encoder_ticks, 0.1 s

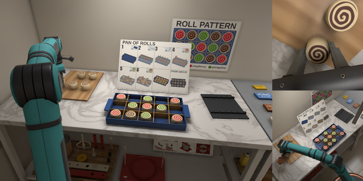R joints -21 20 80 0 80 -111, 806 290 50, 0 0 -100, -74 -67 0, 47. Base. Camera -149 -205 599, 85 4 -52, 6 -100 2
1805,2279,2958,2046,2954,789,47,0,0,2048

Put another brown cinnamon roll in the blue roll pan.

1816,2258,2939,2046,2995,778,44,0,0,2048
